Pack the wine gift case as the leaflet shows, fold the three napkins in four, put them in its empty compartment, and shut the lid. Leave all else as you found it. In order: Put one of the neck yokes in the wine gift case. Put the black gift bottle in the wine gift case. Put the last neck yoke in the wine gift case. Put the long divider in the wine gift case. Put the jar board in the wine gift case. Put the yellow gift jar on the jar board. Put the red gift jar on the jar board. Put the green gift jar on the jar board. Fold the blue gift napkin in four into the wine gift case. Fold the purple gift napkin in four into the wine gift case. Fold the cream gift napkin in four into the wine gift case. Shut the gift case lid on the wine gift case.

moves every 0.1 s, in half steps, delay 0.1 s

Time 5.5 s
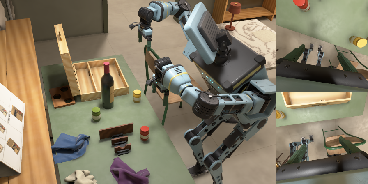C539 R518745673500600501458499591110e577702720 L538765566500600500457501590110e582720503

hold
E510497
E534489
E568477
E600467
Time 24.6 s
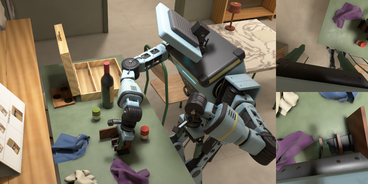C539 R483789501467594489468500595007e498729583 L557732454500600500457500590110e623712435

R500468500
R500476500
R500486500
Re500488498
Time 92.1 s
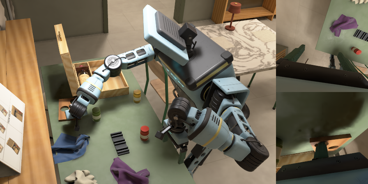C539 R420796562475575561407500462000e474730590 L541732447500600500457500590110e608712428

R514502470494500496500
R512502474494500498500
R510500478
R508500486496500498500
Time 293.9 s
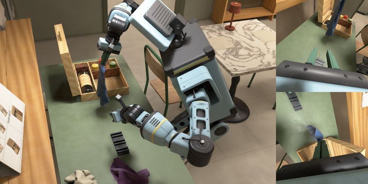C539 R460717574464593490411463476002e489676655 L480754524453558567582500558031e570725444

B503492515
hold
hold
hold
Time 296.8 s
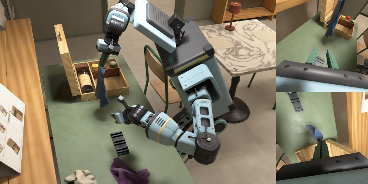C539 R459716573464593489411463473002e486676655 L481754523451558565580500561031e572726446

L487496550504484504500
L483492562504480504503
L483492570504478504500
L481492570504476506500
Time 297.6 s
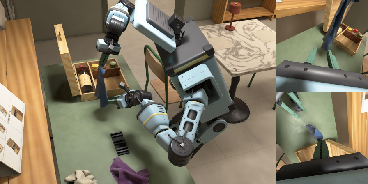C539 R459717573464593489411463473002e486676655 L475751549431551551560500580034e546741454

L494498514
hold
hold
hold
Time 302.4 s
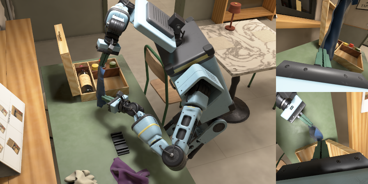C539 R459717573464593489411463473002e486676655 L463758560423514562562500578002e548762462

hold
hold
L506496492496506496500
L510490482492510492500
L514484474488514488500
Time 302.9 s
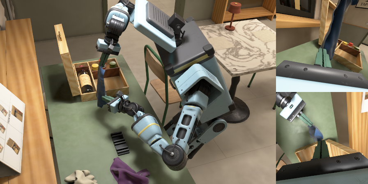C539 R459716573464593489411463473002e486676655 L464757558425518564565501576002e548756459

L518484468486518484500
L518482468486518484500
L516484472486518486500
L514484474488516488500
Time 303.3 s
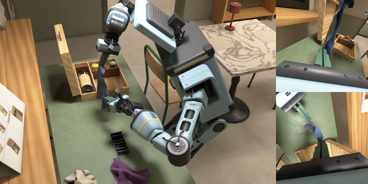C539 R459717573464593489411463473002e486676655 L467754551437533570575501566002e549734451

L512480474486514488500e508424488
L512478476480514488500
L510474480476516490500
L510474484472516490500
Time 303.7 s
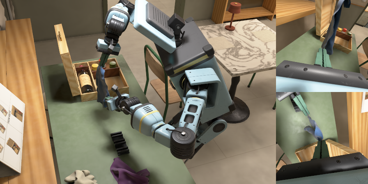C539 R459716573464593489411463473002e486677655 L469749545447547571581504558002e550721449

L508474486470514492500
L506474486470514492500
L506472486470514492500
L506472486472512492500
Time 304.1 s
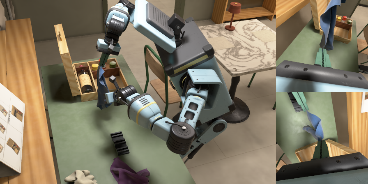C539 R459716573464593489411463473002e486677655 L471743542458566563588511547002e546715451

L506470486470512492500
L504472484470514492500
L504474486474512494500e476464516
L504476488478510496500
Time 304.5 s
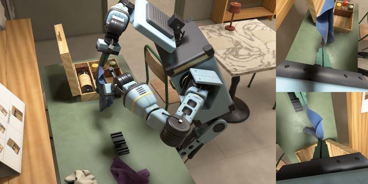C539 R459716573464593489411463473002e486677655 L472737538467580551592516535002e541708454

L504482490482508496500
L502488494486506496500
L500492496
hold
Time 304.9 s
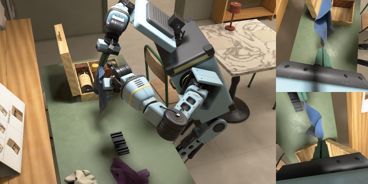C539 R459717573464593489411463473002e486676655 L472734537471585543594517529002e538704456

hold
hold
hold
hold
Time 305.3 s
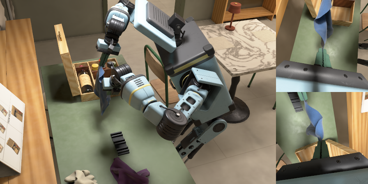C539 R459717573464593489411463473002e486676655 L472734537471585544594517529002e538704456

hold
hold
hold
hold
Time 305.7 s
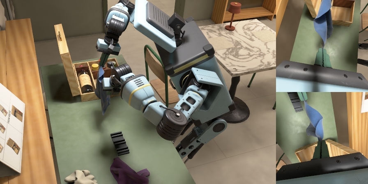C539 R459716573464593489411463473002e486676655 L472734537471585544594517529002e538704456

hold
hold
hold
hold
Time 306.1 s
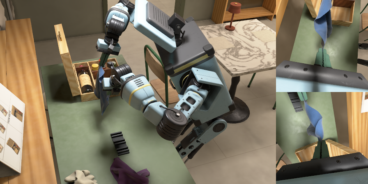C539 R459716573464593489411463473002e486676655 L472734537471585544594517529002e538704456

hold
hold
hold
hold
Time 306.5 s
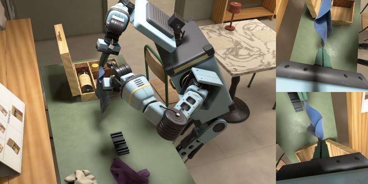C539 R459717573464593489411463473002e486676655 L472734537471585544594517529002e538704456

hold
hold
hold
hold
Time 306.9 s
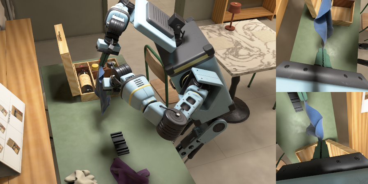C539 R459717573464593489411463473002e486676655 L472734537471585544594517529002e538704456

hold
hold
hold
hold
hold
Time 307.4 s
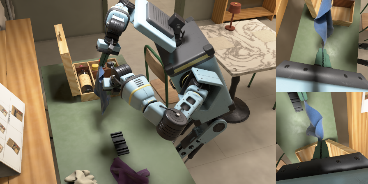C539 R459717573464593489411463473002e486676655 L472734537471585544594517529002e538704456

hold
hold
hold
hold
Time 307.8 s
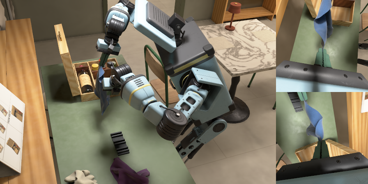C539 R459717573464593489411463473002e486676655 L472734537471585544594517529002e538704456

hold
hold
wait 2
R500504498496498496500 L500492500496500500500
R502510496490498492500 L500482500494500502500
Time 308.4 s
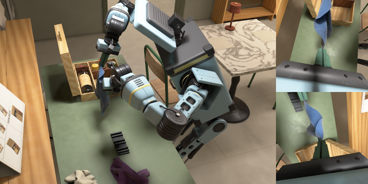C539 R459717572465593488411463473002e486677655 L472733537471586543594518529002e538704456

R502516496484496490500 L498472500492498502500
R502518494480494486500 L500466498488498502500
R502520492478492484500 L500462498488498502500
R504524492476494484500 L498462498488498502500
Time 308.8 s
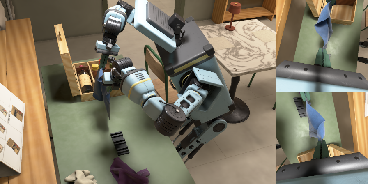C539 R460721571475593473409468474002e482684661 L472726536468588536593522529002e536699459

R506524492476494484500 L498464498488498502500
R504524492478494484500 L500464498488498504500e496468514
R504524490478494486500 L500464500488498504500
R504524490476494486500e490542526 L500464498488496502500
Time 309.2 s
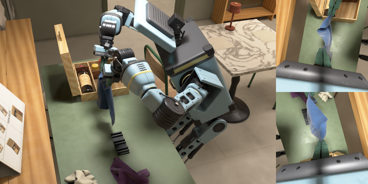C539 R461727569487589457407474475002e479694667 L472718536466590527592527528002e535693462

R504526490476496484500e492544530 L498466498490496500500
R506528488474498484500e492550526 L498466500492498500500
R508528484474500484500e494550526 L500466500492498500500
R508528484474500484500 L500466500492498500500
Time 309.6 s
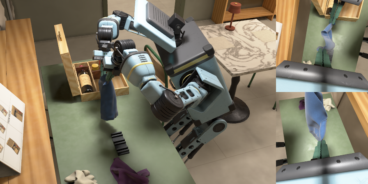C539 R462733566498580440404481478002e478704673 L472711536465592520591529529002e533688466

R510528480474498486500 L498466500492498500500
R510532480476498486500 L498470500492498498500
R508528480478500486500 L498472500492498500500
R508524484480500488500 L500476500494498500500
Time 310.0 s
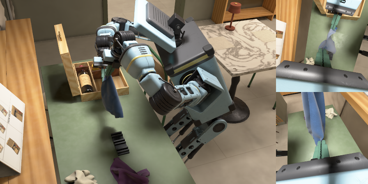C539 R464739562506567426403487480002e477716676 L471704536465593514591530528002e531683469

R506518488486500492500 L500482500496498500500
R504512492490500494514 L500488500496498500500
R502508494 L500494500
R502506498498500498524 L500498500
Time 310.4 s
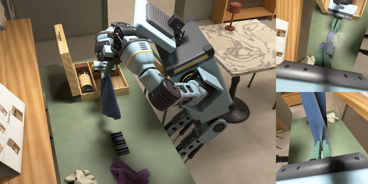C539 R465742560509561421402490481016e477722677 L471701536465593511591531529002e531681471

hold
R500502502
R498504508494502498500
R496504518488502494500
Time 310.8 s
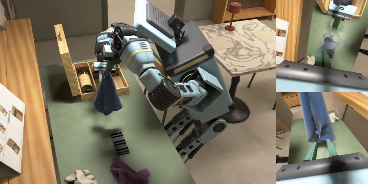C539 R465743560509559420402490481032e478723678 L471701536465593511591531529002e531681471

R494502530482504490500
R495502536478504488500e523540550
R495506538476504486500e529548554
R495506536472506486500e533558548
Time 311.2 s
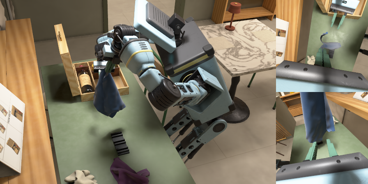C539 R464744567511544411401496485032e482732688 L471701536465593511591531529002e531681471

R496514534470504488500e537564543
R494518532472504492500
R496522526474506494500
R498522518478504496500
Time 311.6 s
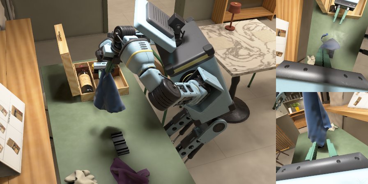C539 R464747574510524403401500489032e490746696 L471701536465593511591531529002e531681471

R498518512482504498500
R498512508488502498500
R500508504
R500502500498500500500
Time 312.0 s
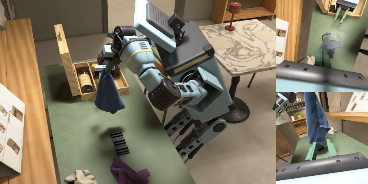C539 R463750576509514401400500491032e495753698 L471701536465593511591531529002e531681471

hold
hold
hold
hold
